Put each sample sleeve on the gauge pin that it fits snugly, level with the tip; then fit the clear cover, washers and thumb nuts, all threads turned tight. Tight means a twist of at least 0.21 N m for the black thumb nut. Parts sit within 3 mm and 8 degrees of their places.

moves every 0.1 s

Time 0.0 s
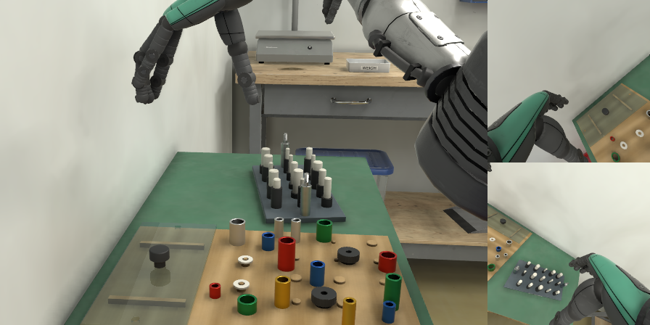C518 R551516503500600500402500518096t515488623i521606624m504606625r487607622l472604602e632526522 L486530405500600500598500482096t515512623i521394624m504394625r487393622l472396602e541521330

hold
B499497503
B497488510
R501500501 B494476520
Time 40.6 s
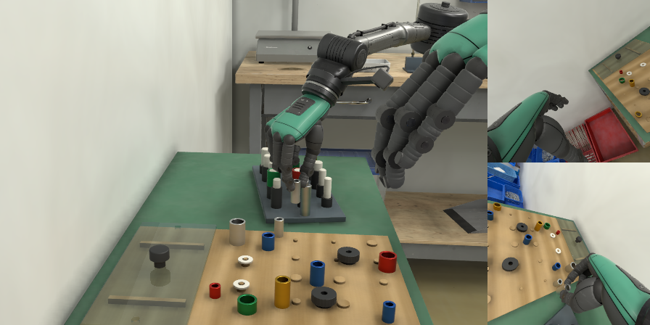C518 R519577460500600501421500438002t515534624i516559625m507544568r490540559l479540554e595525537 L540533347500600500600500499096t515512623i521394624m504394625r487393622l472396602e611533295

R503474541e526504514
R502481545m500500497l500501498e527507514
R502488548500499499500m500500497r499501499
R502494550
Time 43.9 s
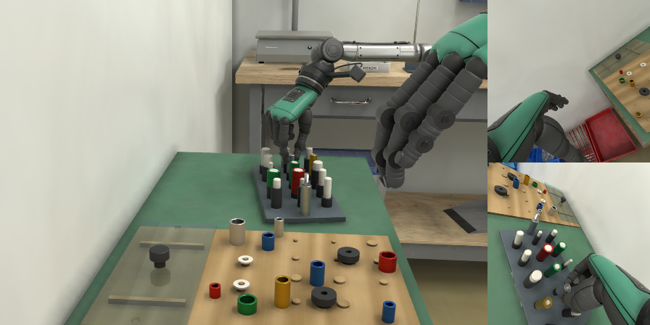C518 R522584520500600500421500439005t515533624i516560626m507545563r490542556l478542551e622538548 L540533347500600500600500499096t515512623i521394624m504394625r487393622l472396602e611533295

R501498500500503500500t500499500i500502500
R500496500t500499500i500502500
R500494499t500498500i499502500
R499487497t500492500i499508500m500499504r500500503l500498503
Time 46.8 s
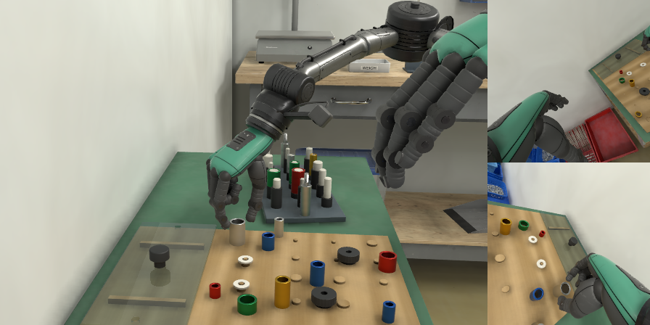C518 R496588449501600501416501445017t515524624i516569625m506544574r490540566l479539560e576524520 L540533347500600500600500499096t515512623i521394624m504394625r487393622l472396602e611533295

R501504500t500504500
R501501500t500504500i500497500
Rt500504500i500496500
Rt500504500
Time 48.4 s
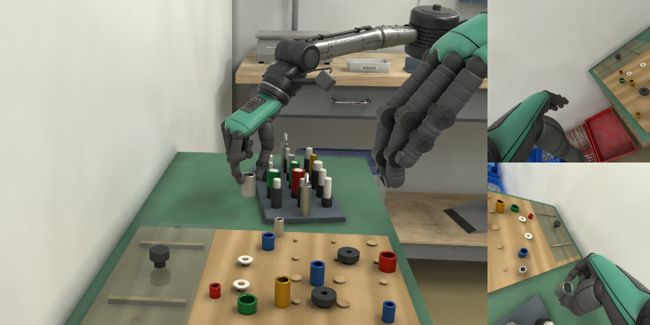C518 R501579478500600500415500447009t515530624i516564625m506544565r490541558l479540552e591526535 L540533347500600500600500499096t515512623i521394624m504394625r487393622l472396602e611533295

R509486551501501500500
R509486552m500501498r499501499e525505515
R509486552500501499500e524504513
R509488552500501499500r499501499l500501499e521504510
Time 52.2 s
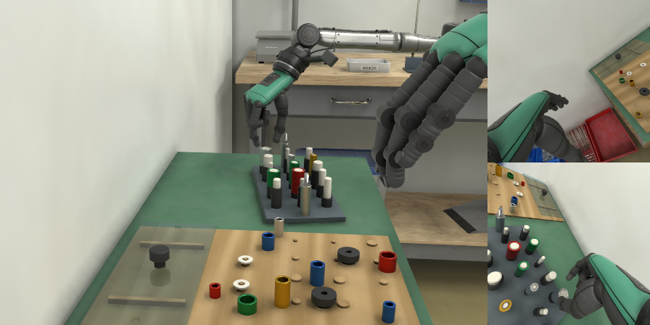C518 R510577526501600501417501445020t515523624i516571625m506544568r490541560l478540554e612534546 L540533347500600500600500499096t515512623i521394624m504394625r487393622l472396602e612533295

R499493453500498500500m500500505r500500504l500500503e494494498
R500498447500498500500m500499504r500501503l500500502e492493498
R500501445500498500500m500500502r500500502e489493496
R500504445500498500500r500500502l501500501e485494495
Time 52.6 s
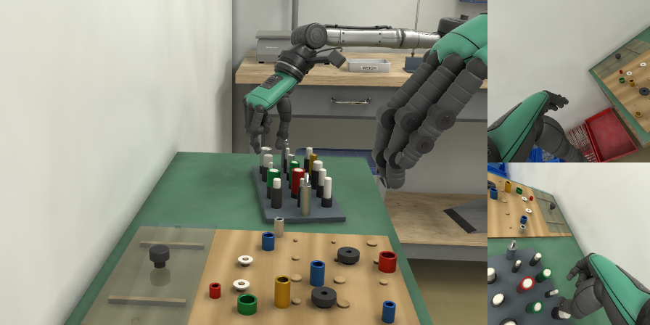C518 R510576504501600501418501443020t515522624i515572625m506543573r490541564l478540558e608531544 L540533347500600500600500499096t515512623i521394624m504394625r487393622l472396602e612533295

R500504445499497500500m500500501l501500501e483492493
R501504445499497500500
R501504445500497501500
R500505445500497501500l500499501
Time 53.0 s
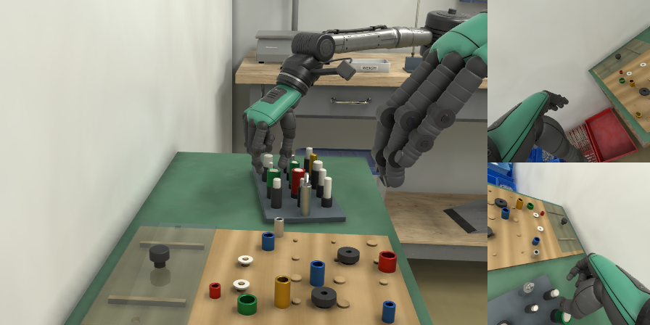C518 R510578481501600502420502439020t515522624i515572625m507543574r490541565l479540559e600528540 L540533347500600500600500499096t515512623i521394624m504394625r487393622l472396602e611533295

R500505445499497500500e474490485
R500505445499497500500e473488481
R500504445500497500500e472488479
R500503446500497501500e471490475
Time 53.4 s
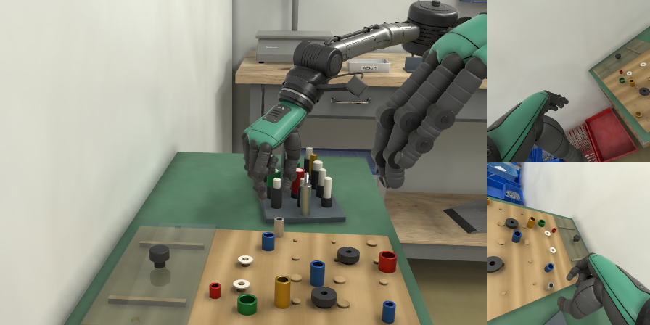C518 R511580457501600502423502436020t515522624i515572625m507543574r490541566l479539560e588523532 L540533347500600500600500499096t515512623i521394624m504394625r487393622l472396602e611533295

R500504446499497501500e472491473
R500505446499497500500
R500504445500498500500
R500504446500498500500e475494465
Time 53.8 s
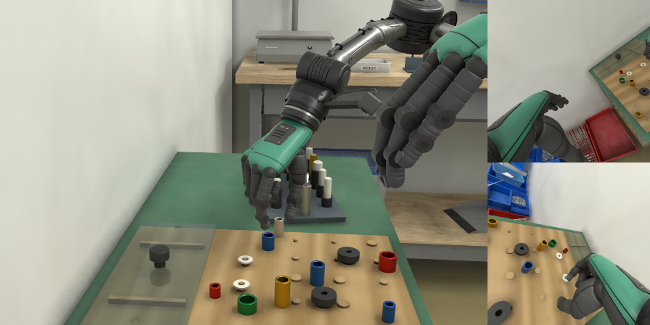C518 R511582433501600502426502433020t515522624i515572625m507543574r490541566l479539560e576520518 L540533347500600499600500499096t515512623i521394624m504394625r487393622l472396602e611533295

R500504447500498501500e477494462
R500504449500498501500e480497463
R500504456499498500500e484499467
R500503465e488502473
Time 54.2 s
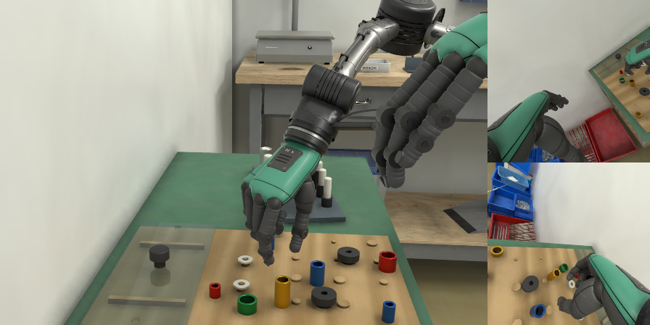C518 R511584412501600502428502431020t515522624i515572625m507543574r490541566l479539560e567518502 L540533347500600500600500499096t515512623i521394624m504394625r487393622l472396602e611533295

R500501477e493502483
R501499486500500501500e497499490
R501501494e498501495
Re500499499
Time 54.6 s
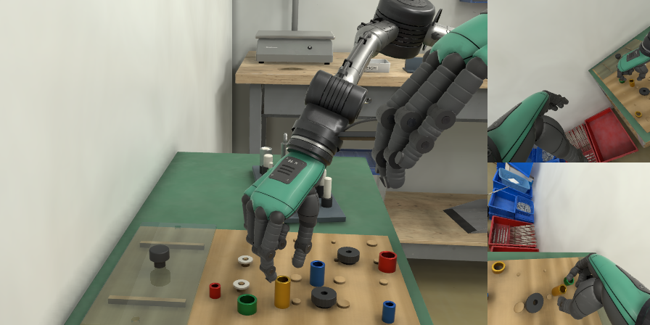C518 R511584405500600502428501431020t515522624i515572625m507543574r490541566l479539560e565519496 L540533347500600500600500499096t515512623i521394624m504394625r487393622l472396602e611533295

hold
hold
R500506501t500502500i500498500
R500512501t500505500i500496500
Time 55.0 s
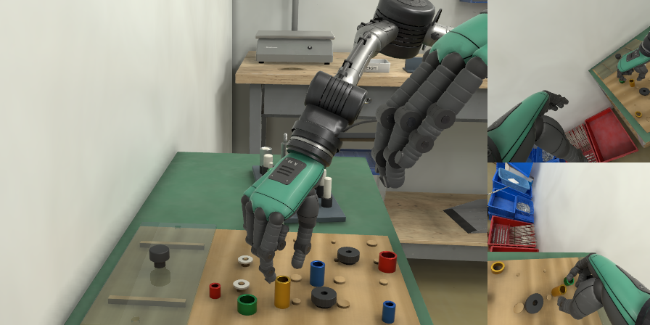C518 R511585405500600502428501431020t515522624i515571625m507543574r490541566l479539560e565519496 L540533347500600500600500499096t515512623i521394624m504394625r487393622l472396602e611533295

R500513500
R500509500t500504500i500496500
R500504500t500504500i500496500
Rt500504500i500496500
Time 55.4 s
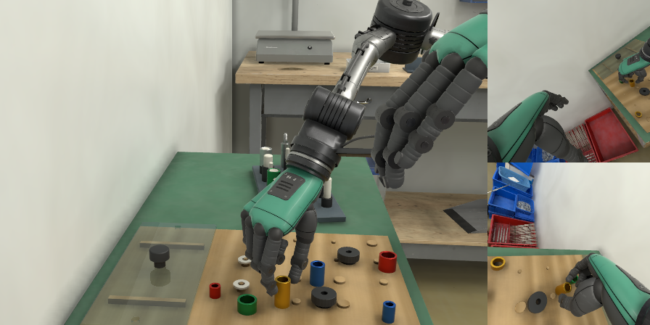C518 R511590405500600502428501431012t515528624i515567625m507543574r490541566l479539560e564521496 L540533347500600500600500499096t515512623i521394624m504394625r487393622l472396602e611533295

Rt500504500i500496500
Rt500504500i500496500
Rt500504500i501496500
Rt500502499i500498499
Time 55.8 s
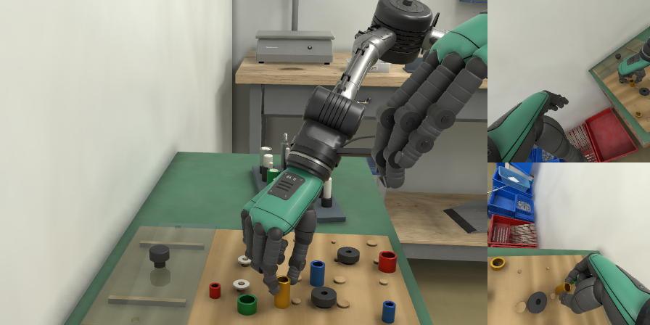C518 R511589405500600502428501431007t515531625i515564626m507543574r490541566l479539560e564521496 L540533347500600500600500499096t515512623i521394624m504394625r487393622l472396602e611533295

Rt500507498i501493498m500500498r500500499l500501498
R500497500t501512496i502488496m500500497r500500497l501500497
R501494502t501513496i502487496m500500497l501501497
R504493513t502514496i502487496m500500497r500500497l501501497
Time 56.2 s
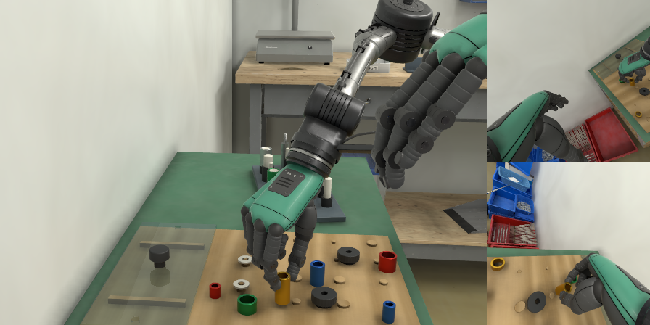C518 R511588405500600502428501431005t515533624i516562625m507543571r490541563l479540557e565521496 L540533347500600500600500499096t515512623i521394624m504394625r487393622l472396602e611533295

R509493526t501511497i501489497m500500497r500500497
R513491538499500500500t501506498i501494498m500500497l500500498e518492536
R515489546499501500500m500500497r500500497l500500498
R517489550t501507498i501493498m500500497l500500498
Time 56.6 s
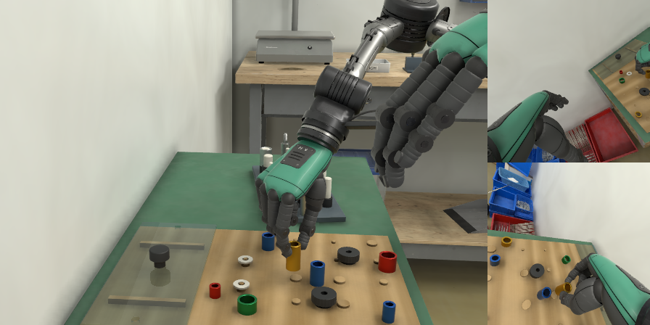C518 R516584423499600500427500431006t515532624i516562625m507544568r490541560l479540554e572518511 L540533347500600500600500499096t515512623i521394624m504394625r487393622l472396602e611533295

R518490551501501499500t501509498i501491498m500500497r500501497l500501498
R517489551501501499500t501511497i501490497m500500497l500501498e535502541
R517489551500501499500t501512497i501488497r500501498e538504538
R517489551500502500500t501513496i502487496m500501498r500501498l500501499e541507536
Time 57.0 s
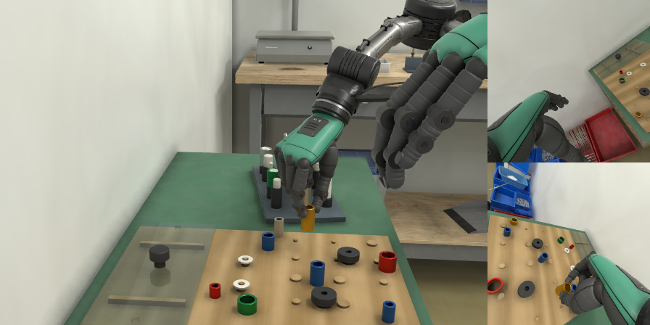C518 R524580445500600500426500433005t515533624i515562625m507544564r490542557l478541552e586519529 L540533347500600500600500499096t515512623i521394624m504394625r487393622l472396602e611533295

R517489551l500501499
R517488552501501499500m500501499r499501499
R517490552501501499500
R515490550
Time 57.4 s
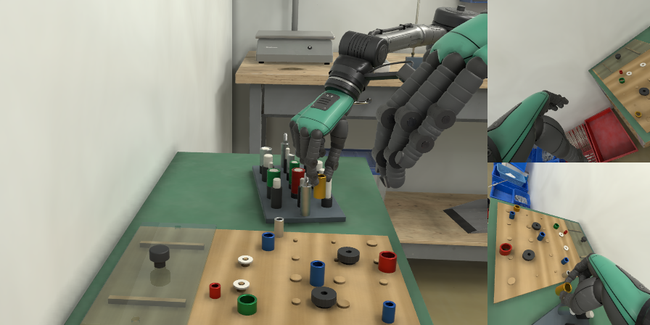C518 R530575467499600500425500434006t515533624i515562625m507545563r490542556l478542551e605527543 L540533347500600500600500499096t515512623i521394624m504394625r487393622l472396602e612533295

R515491548500501499500
R514494542
R511496534501501499500
R507499524
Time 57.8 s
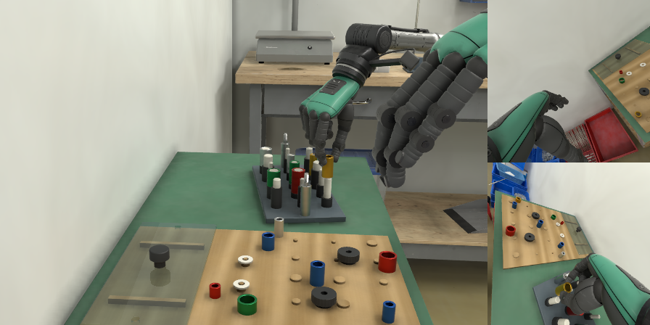C518 R536573483500600500424500435006t515533624i515562625m507545563r490542556l478542551e620535548 L540533347500600500600500499096t515512623i521394624m504394625r487393622l472396602e611533295

R504502514t502511497i502489497r500501500
R501502506t501506498i501494498
Rt501505499i501495499
Rm500500501r500500501l501499501
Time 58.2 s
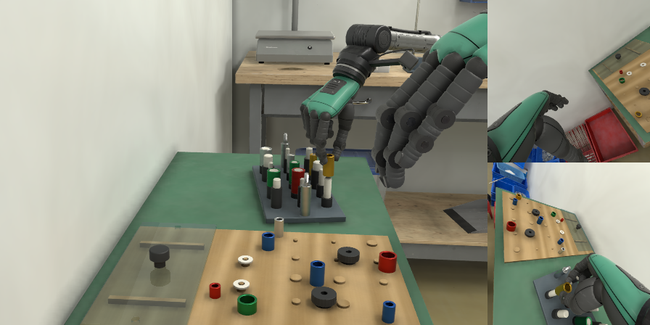C518 R536574486500600501424501435007t515532624i516563625m507545563r490543556l478542551e623536548 L540533347500600500600500499096t515512623i521394624m504394625r487393622l472396602e611533295

hold
Rm500500502r500499501
R500501501
R500503501499500500500
R501506500
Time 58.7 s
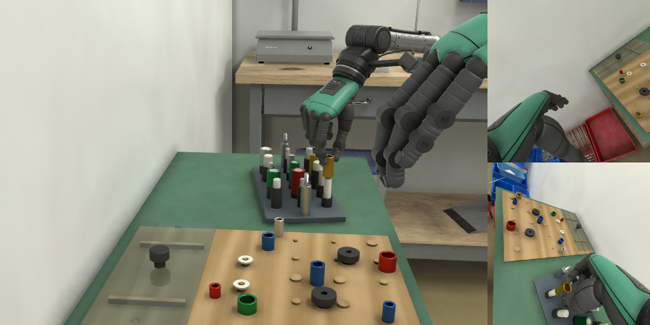C518 R536574486500600500424501435007t516532624i516563626m507545565r490542557l479541552e623536548 L540533347500600500600500499096t515512623i521394624m504394625r487393622l472396602e611533295

R501508500
R500512500
R500514500
R501515500
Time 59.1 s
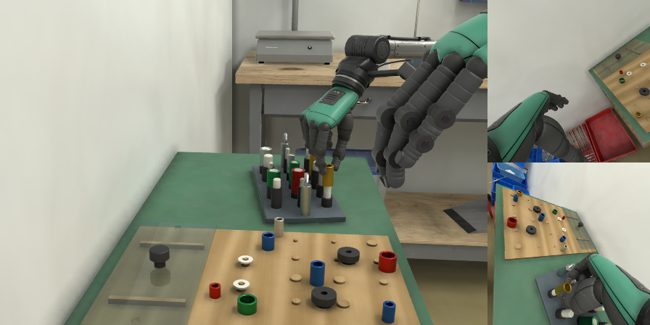C518 R536579486500600500424500435007t516532624i516563626m507545565r490542557l479541552e624537548 L540533347500600500600500499096t515512623i521394624m504394625r487393622l472396602e611533295

R501514500
R500511500
R500508500
hold
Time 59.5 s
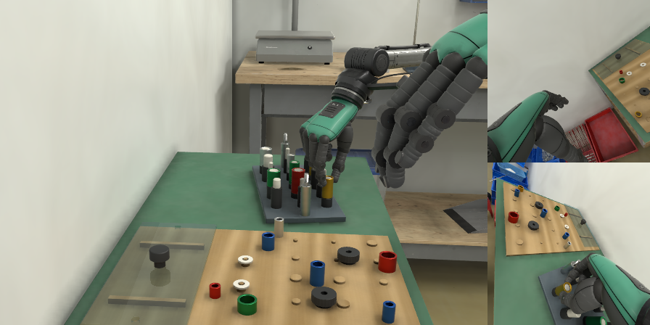C518 R536584486501600500424500435007t515532624i516563626m507545565r490542557l479541552e624538549 L540533347500600500600500499096t515512623i521394624m504394625r487393622l472396602e611533295

hold
Ri500493498r500500501l500500501
Ri500494498
Rt501504499i501496499
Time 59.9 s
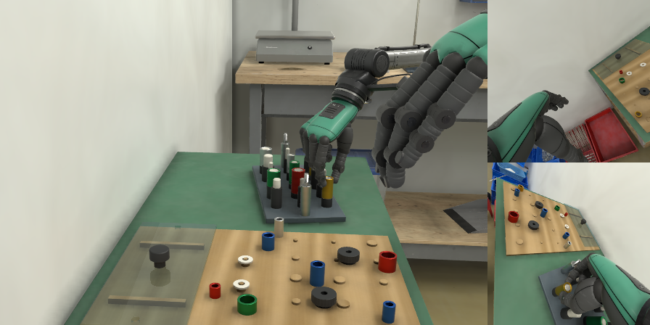C518 R536585486500600500424500435007t516532624i515562625m507545565r490542558l478541553e624538549 L540533347500600500600500499096t515512623i521394624m504394625r487393622l472396602e611533295

R500500500500502500500t500501500i500499500r500500499l500500499
R500500500500503500500t500499500i500501500
R500500499500503500500t500499500i500501500
R500499500500503500500t500498500i500502500
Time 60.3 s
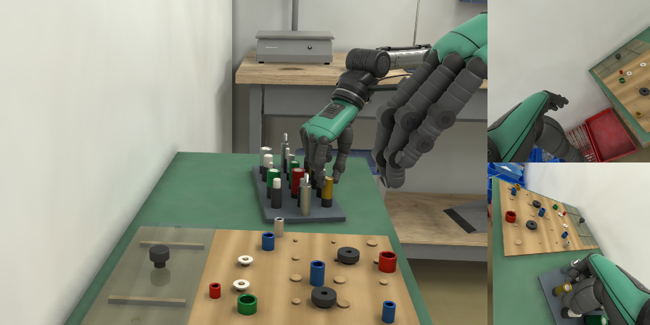C518 R536585486500600500422500437009t516531625i515564626m507545565r490542557l478541552e624538549 L540533347500600500600500499096t515512623i521394624m504394625r487393622l472396602e611533295

R500496500t500498500i500503500
R500493500t500495500i500505500m500500501r500500502l501500501
R500485499t500495500m500501503r500499504l500500503
R498476497m499499507l500499503
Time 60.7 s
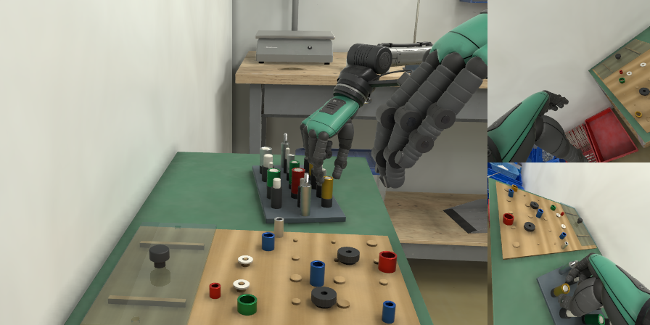C518 R536581486500600500421500439016t515526625i515568626m507545566r490541559l478541553e624538549 L540533347500600500600500499096t515512623i521394624m504394625r487393622l472396602e611533295

R491473489m499499507r500497504l501497504
R484476480m500498504r500498503l501498503e473481495
R476484470m500500502r500499503l501499503
R470492463m500500502e456471484 Le501499499
